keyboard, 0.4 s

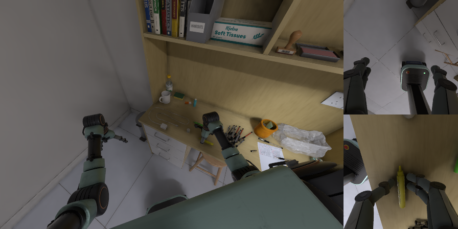R 225 734 394, 3 100 -2, 49 0 87, 25, tips 0 -21 146, 12 21 147, -12 21 147. L -366 669 327, 0 100 0, 96 0 28, 126, tips 0 75 145, 12 -74 147, -12 -74 147. Camera 1512, 0 76 65, 100 0 0

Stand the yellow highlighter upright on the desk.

R> x5 thumb 0 4 0 index 0 -3 0 middle 0 -3 0
